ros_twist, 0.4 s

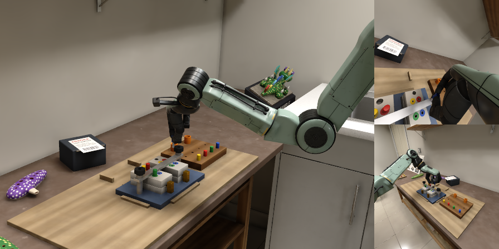R 603 263 939, 8 -5 -100, 87 -49 9, 1, tips 22 40 128, 25 66 130, 8 54 75, -13 51 67. Base. Camera -459 1140 1477, 71 -62 -33, -64 -76 5

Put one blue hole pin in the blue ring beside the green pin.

twist: {linear: {x: -0.091, y: 0.185, z: -0.055}, angular: {x: 0.01, y: 0.00, z: 0.66}}
gripper: {position: 0.000}
thumb: {thumb_x: 0.000, thumb_y: 0.000, thumb_z: 0.000}
index: {index_x: 0.000, index_y: 0.000, index_z: 0.000}
middle: {middle_x: 0.000, middle_y: 0.000, middle_z: 0.000}
ring: {ring_x: 0.000, ring_y: 0.000, ring_z: 0.000}
cmd_vel: {linear: {x: 0.000, y: 0.000}, angular: {z: 0.000}}
